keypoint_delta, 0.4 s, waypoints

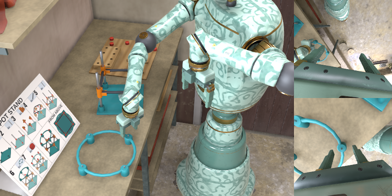R -117 1157 1111, -11 99 12, 75 0 66, 58. L 141 848 978, 0 100 0, 57 0 -82, 110. Base. Camera 1228, -2 66 75, 100 4 0

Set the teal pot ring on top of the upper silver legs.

R495553496500499500498499502 L500500500 B500500500
